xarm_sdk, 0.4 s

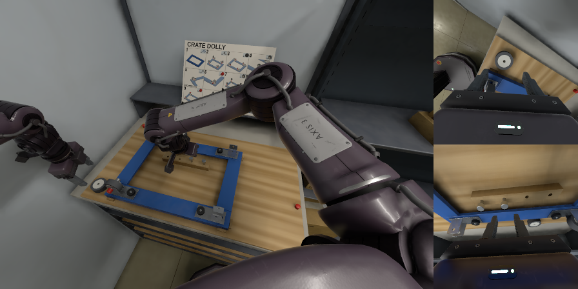R 589 -67 107, 41 -28 -87, 56 83 0, 36. L 607 323 126, 10 -1 -99, 98 -16 10, 76. Base. Camera 133 -24 643, 63 -23 -74, -34 -94 0
right.set_servo_cartesian([589.3, -66.8, 107.0, 179.9, 29.9, 145.8])
right.set_gripper_position(276)
left.set_servo_cartesian([606.7, 323.3, 126.2, 174.1, -0.4, 80.7])
left.set_gripper_position(586)
base.move(0.0, 0.0, 0.0)

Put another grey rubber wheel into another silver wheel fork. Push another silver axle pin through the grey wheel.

right.set_servo_cartesian([589.2, -67.1, 106.5, 180.0, 29.9, 145.8])
left.set_servo_cartesian([614.9, 325.9, 76.5, 180.0, -3.8, 73.8])
base.move(0.1, 0.1, 0.0)
